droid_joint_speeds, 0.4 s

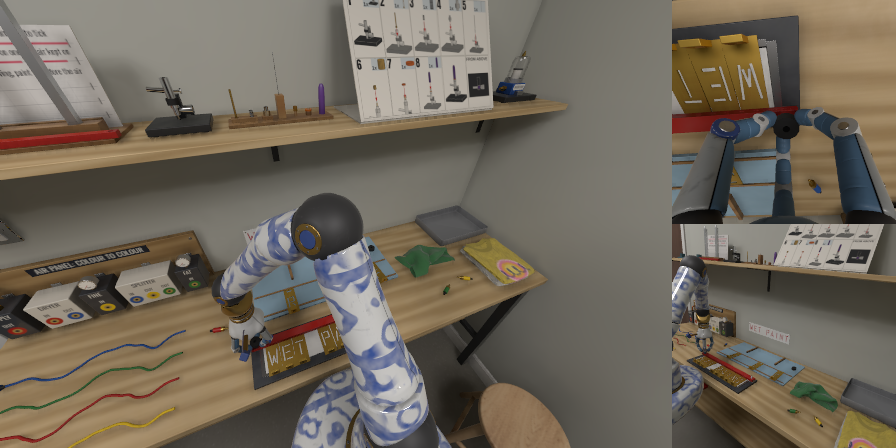R joints -8 30 33 117 -25 40 1, 390 230 897, -1 -1 -100, 57 82 -1, 23, tips 0 -18 147, 20 11 146, -16 8 146. Torso joints 540. Base. Camera 21 121 1577, 73 -27 -62, -35 -94 0

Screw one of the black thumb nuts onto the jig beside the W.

[-0.43, -0.10, -0.51, 0.01, 0.37, -0.08, 1.66, 0.94, 0.000, 0.000, 0.000, 0.000, 0.000, 0.000, 0.000, 0.000, 0.000, 0.000, 0.000, 0.000, 0.000]
